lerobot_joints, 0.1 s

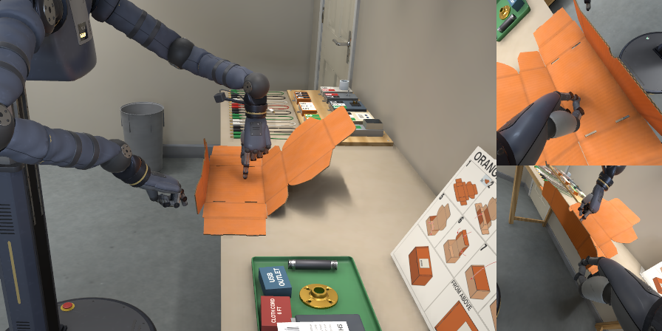R joints 4 66 -58 121 7 -29 43, 339 -210 863, 8 5 -100, 80 59 9, 0, tips 32 78 94, 29 110 121, 5 40 64, -10 38 59, -22 38 54. L joints 52 16 -67 67 57 -81 -38, 540 100 886, -7 52 -85, -10 85 52, 0, tips 32 -78 95, 29 -110 122, 6 -40 63, -10 -37 59, -22 -37 55. Torso joints 836. Base. Camera 524 -1392 1505, 1 92 -40, 100 0 3
{"right_j1.pos": 4.4, "right_j2.pos": 66.3, "right_j3.pos": -57.6, "right_j4.pos": 121.5, "right_j5.pos": 6.8, "right_j6.pos": -28.7, "right_j7.pos": 43.5, "right_grip.pos": 0, "right_thumb_x.pos": 32.5, "right_thumb_y.pos": 78.0, "right_thumb_z.pos": 94.1, "right_index_x.pos": 28.8, "right_index_y.pos": 109.8, "right_index_z.pos": 121.1, "right_middle_x.pos": 5.1, "right_middle_y.pos": 40.2, "right_middle_z.pos": 64.2, "right_ring_x.pos": -9.7, "right_ring_y.pos": 37.7, "right_ring_z.pos": 59.0, "right_little_x.pos": -21.8, "right_little_y.pos": 37.7, "right_little_z.pos": 54.5, "left_j1.pos": 52.4, "left_j2.pos": 15.6, "left_j3.pos": -67.1, "left_j4.pos": 66.5, "left_j5.pos": 56.5, "left_j6.pos": -80.7, "left_j7.pos": -38.3, "left_grip.pos": 0, "left_thumb_x.pos": 32.3, "left_thumb_y.pos": -78.0, "left_thumb_z.pos": 94.6, "left_index_x.pos": 28.9, "left_index_y.pos": -109.5, "left_index_z.pos": 122.3, "left_middle_x.pos": 5.6, "left_middle_y.pos": -40.4, "left_middle_z.pos": 63.5, "left_ring_x.pos": -9.8, "left_ring_y.pos": -37.5, "left_ring_z.pos": 59.0, "left_little_x.pos": -22.0, "left_little_y.pos": -37.3, "left_little_z.pos": 54.5, "t1.pos": 835.5, "forward.pos": 0.0, "left.pos": 0.0, "turn_left.pos": 0.0}

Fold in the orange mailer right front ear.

{"right_j1.pos": 13.1, "right_j2.pos": 65.0, "right_j3.pos": -62.0, "right_j4.pos": 116.8, "right_j5.pos": 16.5, "right_j6.pos": -27.0, "right_j7.pos": 36.6, "right_grip.pos": 0, "right_thumb_x.pos": 32.5, "right_thumb_y.pos": 77.9, "right_thumb_z.pos": 94.1, "right_index_x.pos": 28.8, "right_index_y.pos": 109.7, "right_index_z.pos": 121.1, "right_middle_x.pos": 5.1, "right_middle_y.pos": 40.1, "right_middle_z.pos": 64.2, "right_ring_x.pos": -9.7, "right_ring_y.pos": 37.6, "right_ring_z.pos": 58.5, "right_little_x.pos": -21.6, "right_little_y.pos": 37.7, "right_little_z.pos": 54.4, "left_j1.pos": 52.5, "left_j2.pos": 14.5, "left_j3.pos": -68.0, "left_j4.pos": 64.7, "left_j5.pos": 55.6, "left_j6.pos": -80.7, "left_j7.pos": -38.1, "left_grip.pos": 0, "left_thumb_x.pos": 32.2, "left_thumb_y.pos": -78.0, "left_thumb_z.pos": 94.5, "left_index_x.pos": 29.7, "left_index_y.pos": -122.2, "left_index_z.pos": 116.1, "left_middle_x.pos": 5.5, "left_middle_y.pos": -40.0, "left_middle_z.pos": 63.9, "left_ring_x.pos": -9.8, "left_ring_y.pos": -37.6, "left_ring_z.pos": 58.9, "left_little_x.pos": -21.8, "left_little_y.pos": -37.4, "left_little_z.pos": 54.6, "t1.pos": 834.9, "forward.pos": -0.1, "left.pos": 0.0, "turn_left.pos": 0.0}
